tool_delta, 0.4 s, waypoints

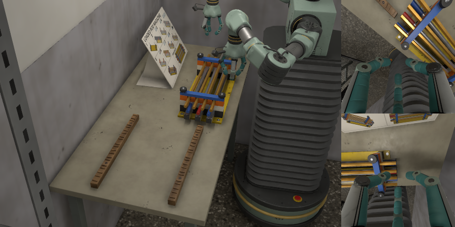R 205 907 1982, 0 100 0, 75 0 66, 39, tips 0 -27 146, 24 14 147, -24 13 147. L 254 885 1513, -1 100 0, -81 0 59, 39, tips 0 28 146, 24 -14 146, -24 -14 146. Base. Camera 1119, 0 58 81, 100 0 0

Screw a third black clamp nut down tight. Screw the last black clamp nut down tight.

R578500479500501518499t500501500i500500500m500500500 L500499499500500500499t500500500i500500500m500500500 B500500500
